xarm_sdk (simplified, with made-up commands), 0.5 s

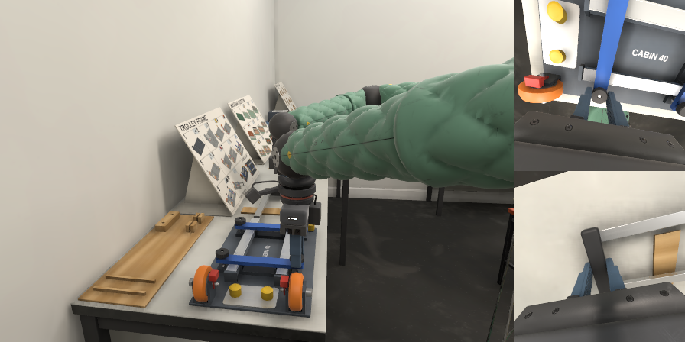R 776 -207 826, 0 0 -100, 0 100 0, 25. L 697 234 850, 0 0 -100, -5 -100 0, 27. Base. Camera 645 860 1218, 19 -94 -29, -98 -19 -3
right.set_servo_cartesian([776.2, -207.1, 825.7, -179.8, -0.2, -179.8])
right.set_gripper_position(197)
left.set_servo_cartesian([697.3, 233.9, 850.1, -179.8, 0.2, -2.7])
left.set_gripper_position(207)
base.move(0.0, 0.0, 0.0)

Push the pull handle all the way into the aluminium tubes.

right.set_servo_cartesian([775.0, -203.7, 825.7, -180.1, 0.0, -179.8])
right.set_gripper_position(0)
left.set_servo_cartesian([697.2, 233.5, 846.8, -180.0, 0.2, -2.7])
left.set_gripper_position(0)
